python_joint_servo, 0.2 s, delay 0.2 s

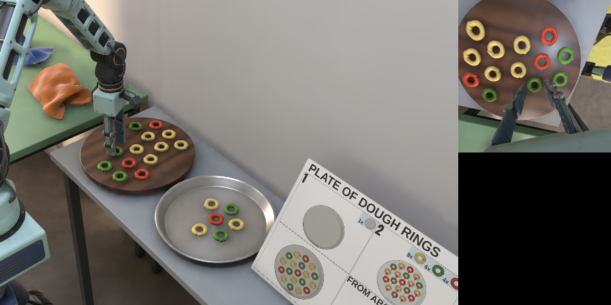R joints -33 45 -11 102 12 35 77, 480 211 65, 0 -1 -100, -88 -48 0, 46. Torso joints 367. Base. Camera -238 -874 1110, 57 52 -64, 71 -70 6
arm.servo_j([-0.583, 0.779, -0.184, 1.782, 0.214, 0.604, 1.342])
arm.gripper.move(0.046)
torso.move(0.367)
base.move(0.000, 0.000, 0.000)

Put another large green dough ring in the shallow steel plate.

arm.servo_j([-0.572, 0.810, -0.171, 1.778, 0.225, 0.578, 1.331])
